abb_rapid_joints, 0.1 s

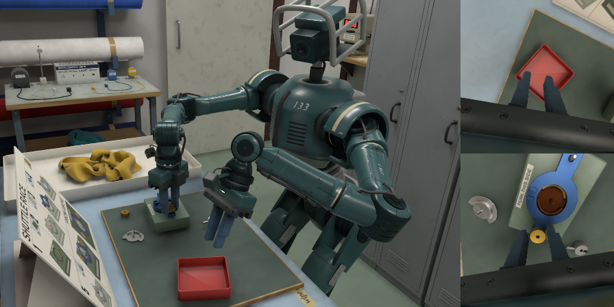R joints 86 6 -83 72 -96 95 126, 504 21 80, 0 1 -100, -88 -48 -1, 30. L joints 71 57 -54 108 -112 98 51, 508 296 148, 37 5 -93, 15 -99 1, 22. Torso joints 327. Base. Camera 848 957 659, -45 -80 -39, -88 48 3
T_ROB_R: MoveAbsJ [85.8,6.5,-82.6,71.9,-95.7,94.6,126.3], vmax, fine, tool0;
T_ROB_R: g_MoveTo 30.5;
T_ROB_L: MoveAbsJ [70.6,56.6,-54.2,108.4,-112.4,98.2,51.3], vmax, fine, tool0;
T_ROB_L: g_MoveTo 22.4;
Set_torso [327.2];
Set_base [0.0,0.0,0.0];

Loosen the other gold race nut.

T_ROB_R: MoveAbsJ [85.3,6.5,-81.8,71.8,-96.1,94.9,152.1], vmax, fine, tool0;
